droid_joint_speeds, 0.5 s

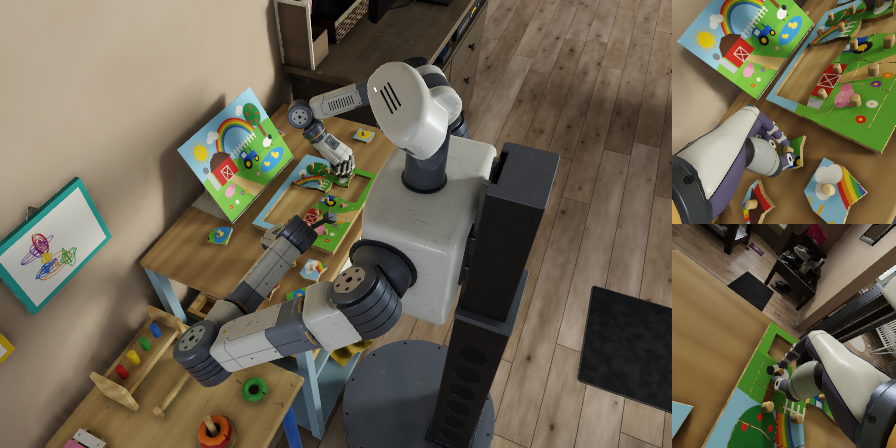R joints 69 61 -85 94 102 -109 -142, 396 -369 34, -4 0 -100, -100 5 4, 5, tips 16 34 124, 16 62 125, 7 46 63, -11 43 56, -22 41 51. L joints 59 25 -90 124 23 -79 70, 404 -37 25, 3 -2 -100, -86 50 -4, 1, tips 15 -34 124, 16 -57 125, 6 -44 72, -10 -40 64, -21 -39 58. Torso joints 583. Base. Camera -130 685 1108, 31 -59 -74, -91 -42 -5

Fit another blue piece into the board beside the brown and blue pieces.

[0.05, 0.10, 0.15, -0.28, 0.29, 0.03, 0.37, 0.91, -0.002, -0.007, 0.000, -0.002, 0.002, 0.000, 0.000, -0.002, 0.011, 0.000, -0.005, 0.015, 0.001, -0.003, 0.011, 0.22, -0.32, 0.10, -0.17, 0.36, 0.08, -0.30, 1.00, 0.000, 0.000, 0.000, 0.002, 0.001, 0.000, 0.000, -0.001, -0.008, 0.000, 0.001, -0.008, 0.001, 0.000, -0.007, -0.001, 0.000, 0.000, 0.000]
